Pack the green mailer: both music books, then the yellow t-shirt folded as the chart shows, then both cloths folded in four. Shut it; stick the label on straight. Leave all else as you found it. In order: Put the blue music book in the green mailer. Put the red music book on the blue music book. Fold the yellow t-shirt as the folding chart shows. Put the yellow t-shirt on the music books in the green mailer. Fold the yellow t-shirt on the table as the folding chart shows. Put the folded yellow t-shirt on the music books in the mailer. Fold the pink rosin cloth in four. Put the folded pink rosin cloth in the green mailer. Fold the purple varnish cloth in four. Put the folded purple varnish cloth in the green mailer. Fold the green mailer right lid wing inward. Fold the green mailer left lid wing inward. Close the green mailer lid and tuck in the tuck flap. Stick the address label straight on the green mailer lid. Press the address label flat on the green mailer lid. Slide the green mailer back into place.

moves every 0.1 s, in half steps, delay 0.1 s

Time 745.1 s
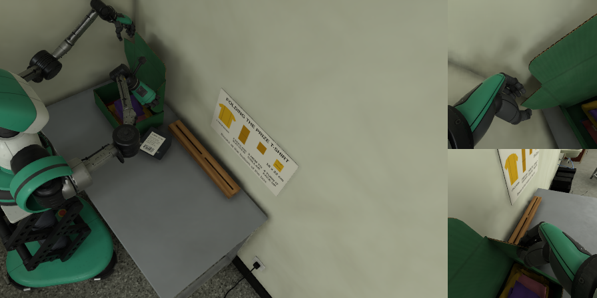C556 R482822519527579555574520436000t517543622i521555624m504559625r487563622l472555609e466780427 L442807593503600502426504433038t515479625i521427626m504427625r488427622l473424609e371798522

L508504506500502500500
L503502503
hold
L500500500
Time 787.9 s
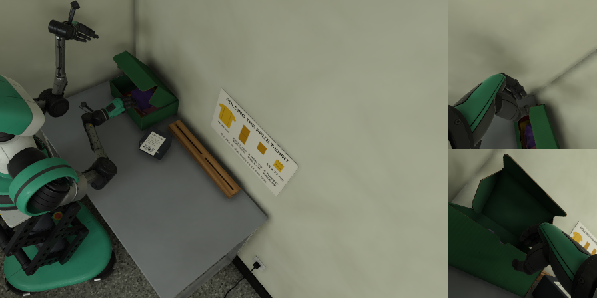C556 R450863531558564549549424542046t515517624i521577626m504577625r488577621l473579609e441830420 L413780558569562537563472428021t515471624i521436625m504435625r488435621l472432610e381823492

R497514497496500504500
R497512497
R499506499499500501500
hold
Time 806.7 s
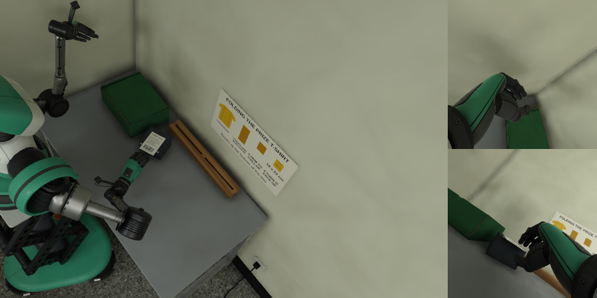C556 R473871463537552577522414547028t515526624i521569625m504570625r488570621l473572609e481808362 L413780558569562537563472428021t515471624i521436625m504435625r488435621l472432610e381822492

R514504508
R504500504t500498500i500501500
hold
R500500500
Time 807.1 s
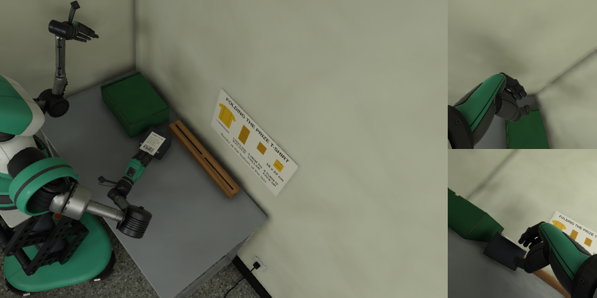C556 R475871465538550578521414546030t515524624i521569625m504570625r488570621l473572609e481809364 L413780558569562537563472427021t515471624i521436625m504435625r488435621l472432610e381822492

Ri500499500m500499500r500499500l500499500
R501498504t500504500
R503494511t500501500
R506492517t500503500i500499500
R507492518t500499500m500499500r500499500l500499500
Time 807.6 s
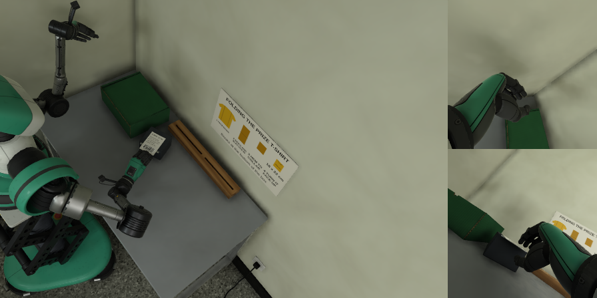C556 R476871467538551578522414546027t515526624i521568625m504569625r488569621l473571609e481809365 L413780558569562537563472427021t515471624i521436625m504435625r488435621l472432610e381822492

R506492520
R507494521t500499500i500501500m500501500
R510498521i500500501m500499500
R510500521i500501500m500501500
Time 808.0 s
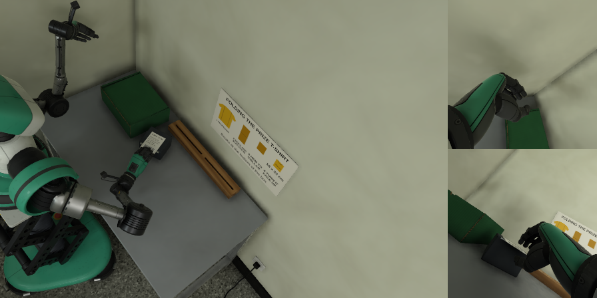C556 R478870471538550578521414546028t515526624i521569626m504568625r488568621l473571609e481809367 L413780558569562537563472428021t515471624i521436625m504435625r488435621l472432610e381822492

R510500521t500504500i500498500m500499500
R509498520t500501500l500499500e502498518
R507498515t500503500i500497500
R506500511t500498500i501500500
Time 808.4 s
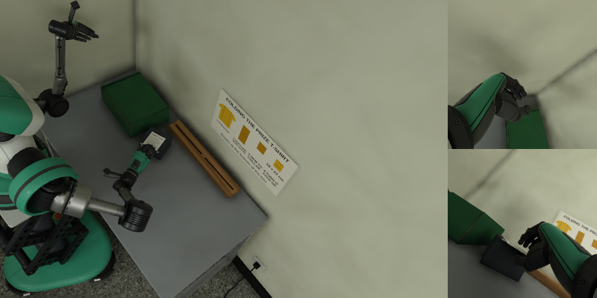C556 R479870475538550578521414546024t515528624i521567625m504568625r488568621l473570609e482809370 L413780558569562537563472428021t515471624i521436625m504435625r488435621l472432610e381822492

Ri500501500
R501500501t500498500
R500498500
hold
Rt500502500i500498500m500498500r500499500l500498500
Rt500504500i500495500m500495500r500496500l500495500
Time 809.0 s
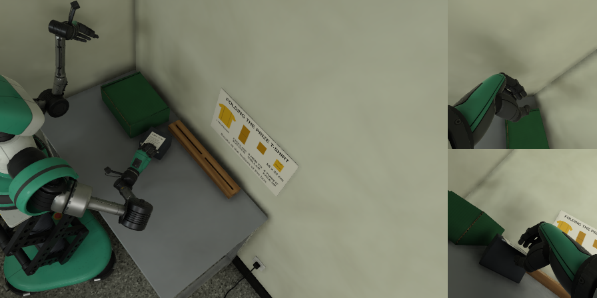C556 R480870476538551577522414546026t515526624i521567625m504568625r488568621l473570609e482809371 L413780558569562537563472428021t515471624i521436625m504435625r488435621l472432610e381822492

Rt500504500i500495500
Rt500504500i500495500m500495500r500496500l500495500
Rt500503500i500495500m500495500r500496500l500495500
Rt500503500i500495500m500495500r500496500l500495500
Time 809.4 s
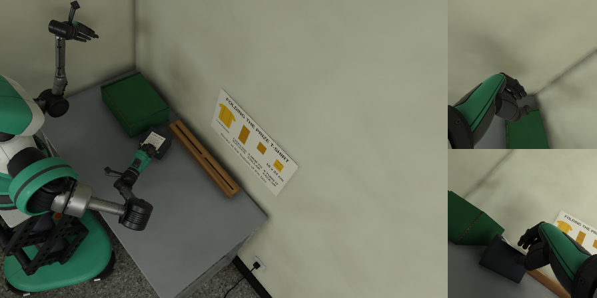C556 R480870476538551578522414546016t515531624i521562626m504562625r488564621l473564609e482809371 L413780558569562537563472427021t515471624i521436625m504435625r488435621l472432610e381822492

Rt500504500i500494500m500495500r500496500l500495500
Ri500494500m500495500r500496500l500495500
Rt500504500i500494500m500495500r500496500l500495500
Rt500504500i500495500m500495500r500496500l500495500
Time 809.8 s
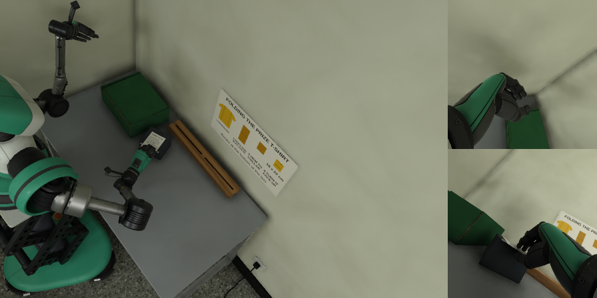C556 R480870476538551578521414546005t515535624i521555626m504556625r488559621l473558609e482809371 L413780558569562537563472427021t515471624i521436625m504435625r488435621l472432610e381822492

Rt500504500i500499499m500496500r500496500l500496500
Rt500502499i500496498m500499499r500493500l500495500
Rt501508497i499493497m500498498r500491500l500495500
Rt501514494i499490496m500496497r500493500
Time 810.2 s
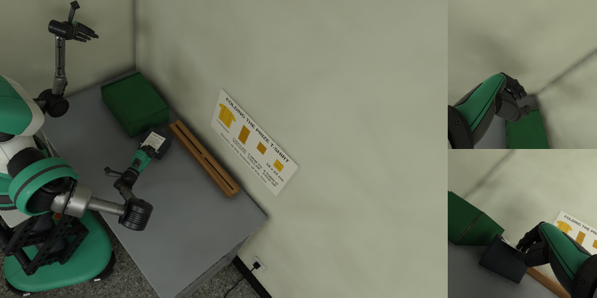C556 R480870476538550578521414546002t515537624i521553626m504554626r488553622l472552609e482809371 L413780558569562537563472427021t515471624i521436625m504435625r488435621l472432610e381822492

Rt501515494i499489496r500496499
Rm500496498r501496498
hold
Rt501512496
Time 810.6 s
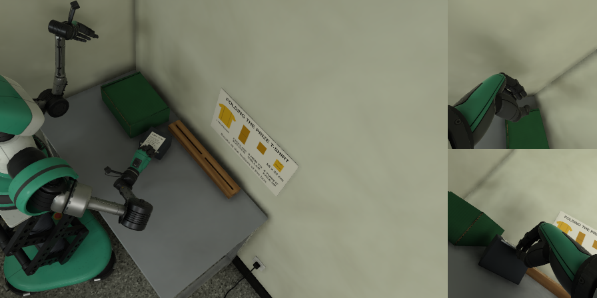C556 R480869476538550578521413545000t515539623i521552626m504553625r487550622l472549609e482809371 L413780558569562537563472427021t515471624i521436625m504435625r488435621l472432610e381822492

hold
hold
hold
R500502500
R500498500497500503500
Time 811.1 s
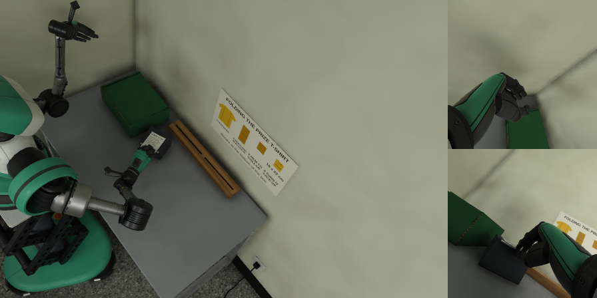C556 R480869476538550578521413545000t515539623i521552626m504553625r487550622l472549609e482809371 L413780558569562537563472427021t515471624i521436625m504435625r488435621l472432610e381822492

R501494501
R501492501494500503500
R501490501494500503500
R501488504494500503500
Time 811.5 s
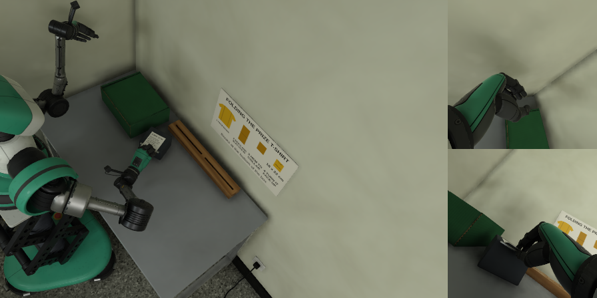C556 R480868476537553576522415548000t515539623i521551625m504552624r487550622l472549609e482807369 L413780558569562537563472428021t515471624i521436625m504435625r488435621l472432610e381822492

R501488504494500503500
R500488503494500503500
R501488501
R501490501497500503500
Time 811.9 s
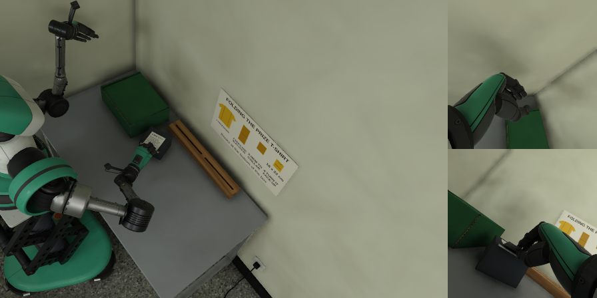C556 R480865477536556574524417551000t515540623i521551625m504551624r488547621l472549609e483805368 L413780558569562537563472427021t515471624i521436625m504435625r488435621l472432610e381822492

R501490501496500501500
R501490501496500501500
R501492501
R500496500499500501500
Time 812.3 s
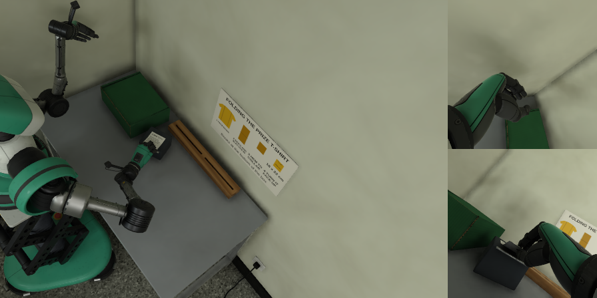C556 R480864477535559573525419553000t515540623i521551625m504552624r488546620l472549609e484804367 L413780558569562537563472428021t515471624i521436625m504435625r488435621l472432610e381822492

R500498500
hold
hold
R500496500
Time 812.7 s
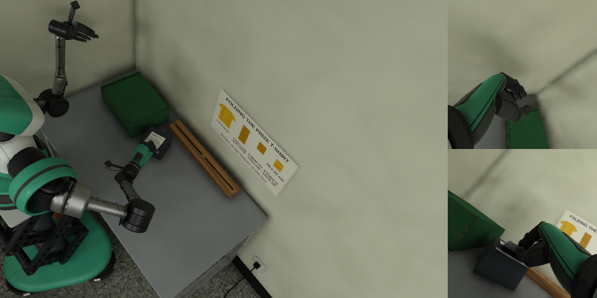C556 R480864477535559573525419553000t515540623i521551625m504552624r488546620l472549609e484804367 L413780558569562537563472428021t515471624i521436625m504435625r488435621l472432610e381822492

R501492501
R501490501
R501488501
R501484504
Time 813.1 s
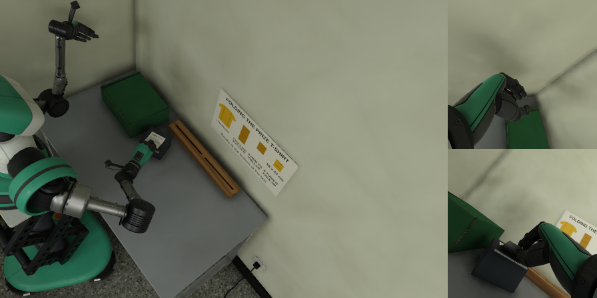C556 R481862478535559573525419553000t515540623i521551625m504552624r488546620l472549609e484803367 L413780558569562537563472428021t515471624i521436625m504435625r488435621l472432610e381822492

R501482504
R501482504e504488504
R501482504
R500480506
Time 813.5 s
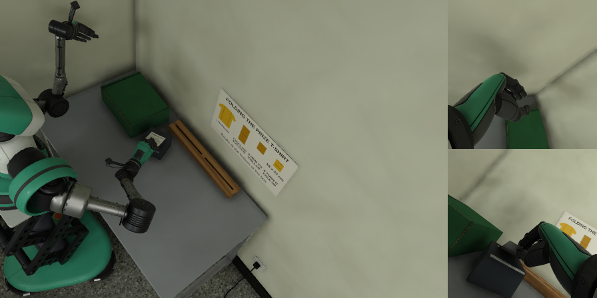C556 R481858479535559573525419553000t515540623i521551625m504552624r488546620l472549609e485801367 L413780558569562537563472428021t515471624i521436625m504435625r488435621l472432610e381823492

R501480504
R501480501
R500480500
R500478500501500499500
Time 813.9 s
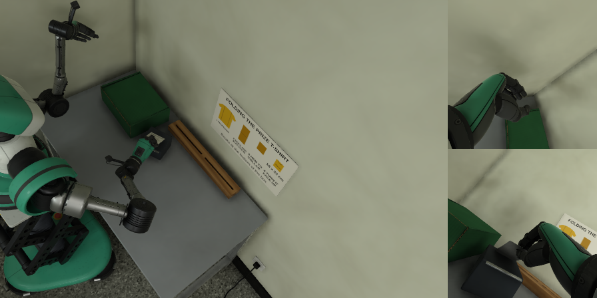C556 R481854479535559573525419553000t515540623i521551625m504552624r488546620l472549609e485799365 L413780558569562537563472427021t515471624i521436625m504435625r488435621l472432610e381822492

R500476500504500499500
R500474500504500499500
R499472499504500499500
R500474500506500497500
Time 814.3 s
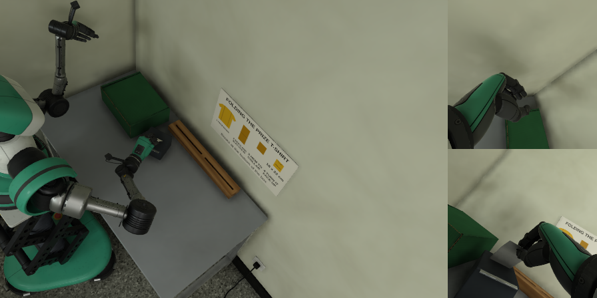C556 R481849479536557574524418551000t515540623i521551625m504552624r488546620l472549609e485798363 L413780558569562537563472428021t515471624i521436625m504435625r488435621l472432610e381822492

R500476500506500497500
R499482501506500497500
R500486500
hold
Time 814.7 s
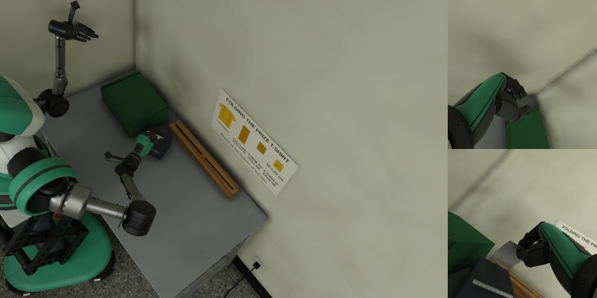C556 R481845479537553576523415548000t515540623i521551625m504552624r488546620l472549609e485797362 L413780558569562537563472428021t515471624i521436625m504435625r488435621l472432610e381822492

hold
hold
R496496507500502500500e503496514
R490492516500506500500
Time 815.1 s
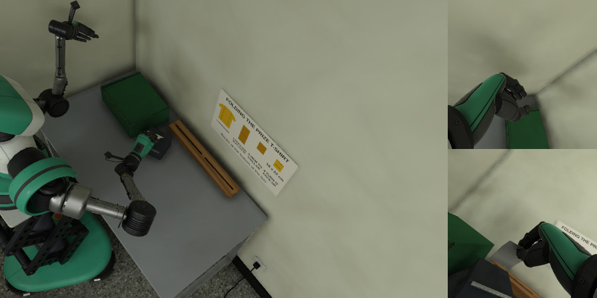C556 R481845480537553576523415548000t515540623i521551625m504552624r488546620l472549609e485797363 L413780558569562537563472427021t515471624i521436625m504435625r488435621l472432610e381823492

R485486527500508500500
R482484533500510500500
R479482539500510500500
R479482541500512500500
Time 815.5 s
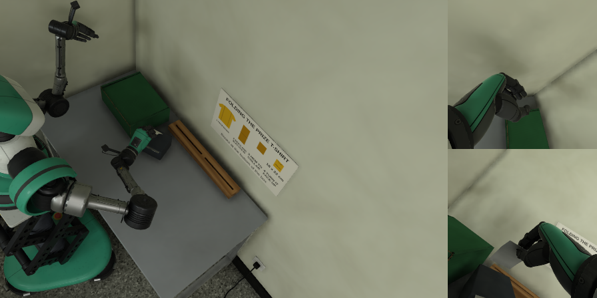C556 R478842486542553573526415547000t515540623i521551625m504552624r488546620l472549609e485798371 L413780558569562537563472428021t515471624i521436625m504435625r488435621l472432610e381823492

R479484544500512500500
R478488546500512500500e492512562
R475494548500512500500e490512568
R475496551501512499500e484516571
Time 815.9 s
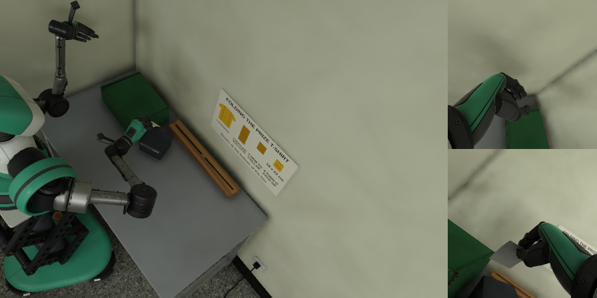C556 R474839495548553570530415544000t515540623i521551625m504552624r488546620l472549609e484801383 L413780558569562537563472428021t515471624i521436625m504435625r488435621l472432610e381822492

R473498557501514499500e479522574
R471498564500514500500e472524578
R470498568500514500500e463522581
R469496570500516500500e457520581
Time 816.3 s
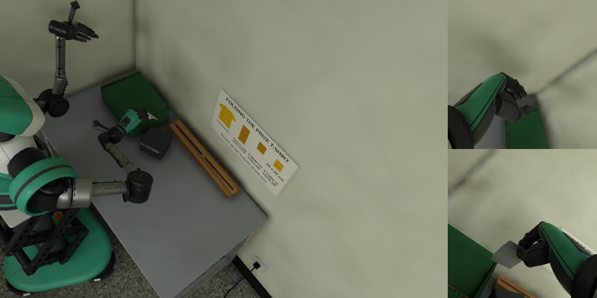C556 R468839508555553565534415541000t515540623i521551625m504552624r488546620l472549609e478806399 L413780558569562537563472428021t515471624i521436625m504435625r488435621l472432610e381823492

R469498570500516500500e450518580
R470500568500514500500e447518574
R473498563501512499500e447514566
R475498557500510500500e449512559
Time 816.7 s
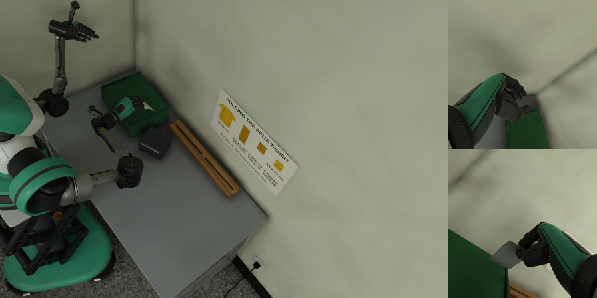C556 R462839522561553559538415537000t515540623i521551625m504552624r488546620l472549609e467809415 L413780558569562537563472428021t515471624i521436625m504435625r488435621l472432610e381823492

R478498551500510500500e450508552
R478500546500508500500e450506546
R477504544501508499500
R479506544500506500500
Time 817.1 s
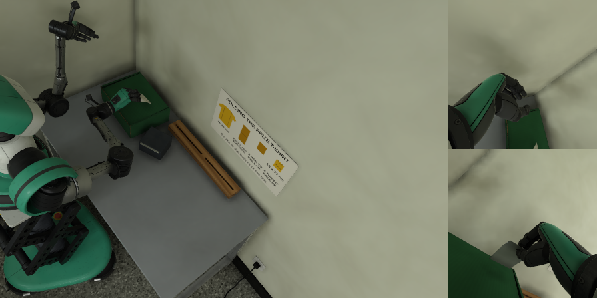C556 R458840532565553554540415534000t515540623i521551625m504552624r488546620l472549609e456811425 L413780558569562537563472428021t515471624i521436625m504435625r488435621l472432610e381822492

R481510543500506500500e440522531
R481510540500506500500e437526525
R482512533500506500500e437522522
R485508530e445510522
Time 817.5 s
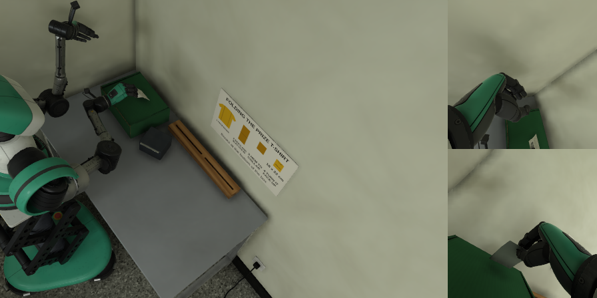C556 R454842540568553551542415533000t515540623i521551625m504552624r488546620l472549609e443815431 L413780558569562537563472428021t515471624i521436625m504435625r488435621l472432610e381822492

R489508523501502499500i499490496m501496498e456502519
R490506516501502499500
R496504507
hold
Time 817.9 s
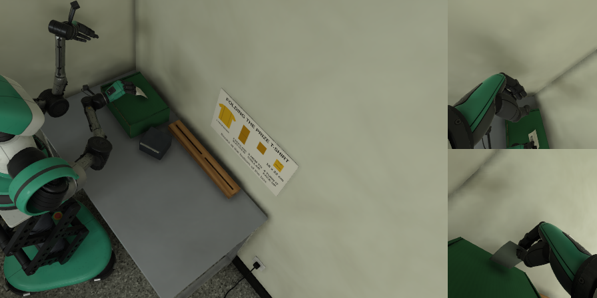C556 R452843544569553550542415532000t515540623i521551625m504552624r488546620l472549609e436815434 L413780558569562537563472428021t515471624i521436625m504435625r488435621l472432610e381823492

hold
hold
R500500500 L506508503500502500500m500501500r500501500l500501500
R500504500 L511516508499506501500t500496499e490506504
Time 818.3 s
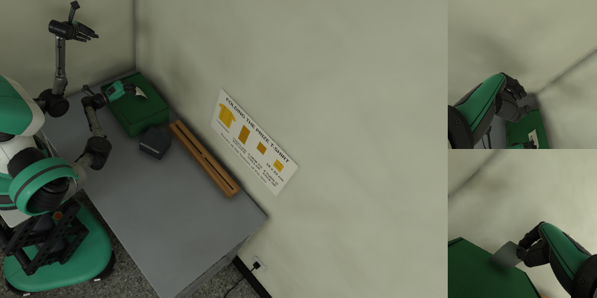C556 R452843544569553550542415532000t515540623i521551625m504552624r488546620l472549609e436815434 L413780558570562536563472427021t515471624i521436625m504435625r488435621l472433610e381823492

R499508499500502500500 L519526515496510501500t500499500e487508504
R500508497 L524530518496512501500t500498500r500501500l500501500
R500508497500502500500 L527534518496514501500t500495499i500502500m500501500
R500508497 L529536517496516504500t500501500i500500501m500499500r500501500l500502500
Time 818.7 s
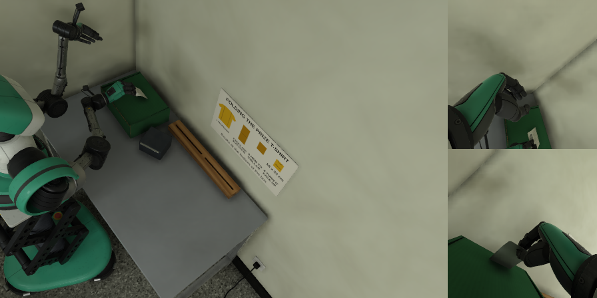C556 R452846543569553549543415531000t515540623i521551625m504552624r488546620l472549609e434816434 L418788562571564528556471422015t515467623i521436625m504437625r488436621l472434610e379824492

R499508499 L529536517496516504500t500498500i500501500m500501500
R496510499499500501500 L531538516496516504500t500502501i500501500m500502500r500501500l500502500e486506509
R494510497 L536540515494518506500t500499500m500501500r500501500e472506523
R494510494497500503500 L536542515493520507500t501493498i500505499m500502499r500502500l500502500e462504533
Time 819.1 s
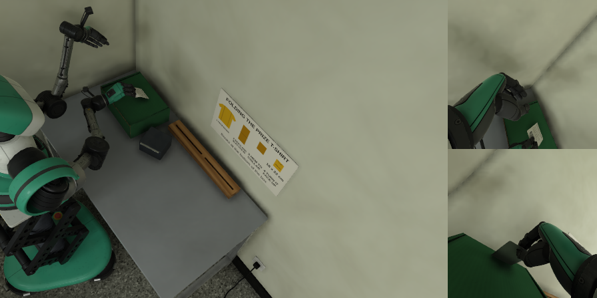C556 R451847543569554549543416532000t515540623i521551625m504552624r488546620l472549609e433816434 L426796565571568516547470417015t515467624i521437625m504438625r488437621l472436610e376826494

R494510494 L537544514493520507500t500501500i500501500m500499500e461500535
R494512494499500504500 L541544512493522507500t500496499i500501500m500501500r500502500e462496533
R493510496499500504500 L541546509494522509500t499503502e464492532
R494510494497502503500 L538546506494522509500t500499500m499500500r500502500l500501500e467490529
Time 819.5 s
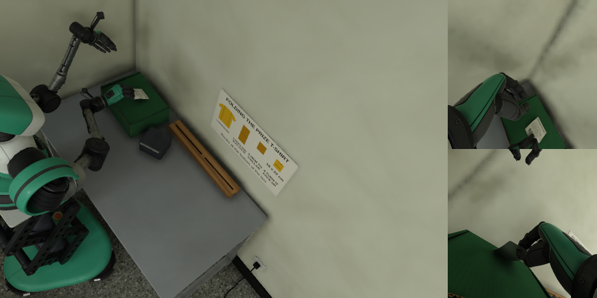C556 R450850542568556548545417533000t515540623i521551625m504552624r488546620l472549609e434817433 L433804567569572504537469413011t515465623i521439625m504438625r488439621l472437610e368825500

R494510494497502503500 L537548502493522507500t501491497i500506498m500502499e480494517
R496512496497500503500 L535548498493522507500t500499500i500503500m500504500r500502500l501502500e496496507
R497512497497500503500 L537550494494524509500t500498500i500501500m500501500
R497512497497500503500 L538550490496524507500t499505502i500497501m500500501l500502500
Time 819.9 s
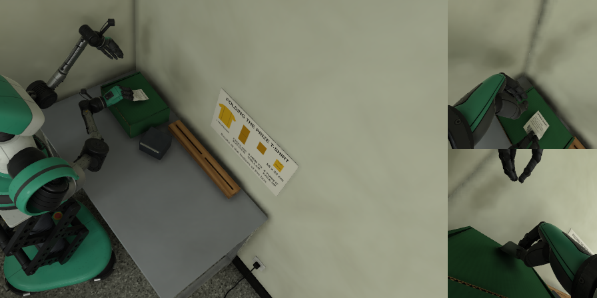C556 R449852541567558547547419534000t515540623i521551625m504552624r488546620l472549609e433818433 L440815566564576489525466409006t515462623i521442625m504441625r488441621l473439610e366824502

R494512497499500504500 L539550488496524507500t500502501i500499501r500501500
R496512496 L538552487497522509500t500495499i500503500m500502500r500502500l500502500e494492509
R496512496497500503500 L537550485497522509500t500499500i500501500m500502500r500501500e495492511
R497512497497500503500 L534550485497520509500t500499500i500501500m500501500r500502500e503494503
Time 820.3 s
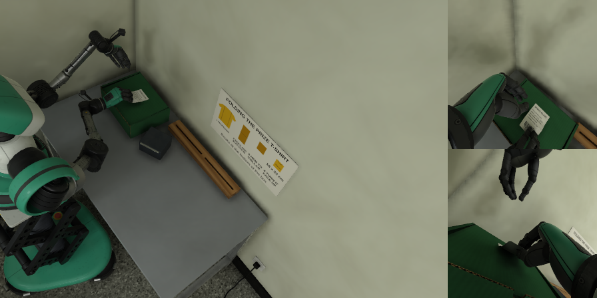C556 R448855540565561546549420536000t515540623i521551625m504552624r488546620l472549609e432819433 L449827563555580476510465407004t515461624i521443625m504442625r488443621l473441610e366823503

R499510499497500503500 L535546484497518506500t500495498i500503499m500501499
R499506499 L537542485500514506500t500501500i500501500m500502500l500503500
R499508499499500504500 L538544484500512506500t500498501i500504500m500504500r500504500l500506500e509490503
R500510500497500506500 L539544485500512506500t500501502e507488507
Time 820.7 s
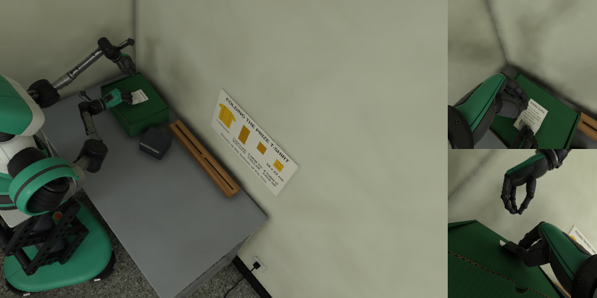C556 R448857540564562545550422536000t515540623i521551625m504552624r488546620l472549609e432819432 L456836560549582470502464407002t515460623i521444625m504444625r488445621l472444610e369821503

R500510500496500504500 L537544485499512504500t500498501i500504500m500504500r500504500e507486507
R500510500496500504500 L538542484500510503500t500497500i500504500m500504500e511486503
R501508499 L535536487501508504500t500494498i500502499m500501500e514486500
R501508499499500504500 L532532487501508504500t501485495i500507498m500503499r500501500e520488494
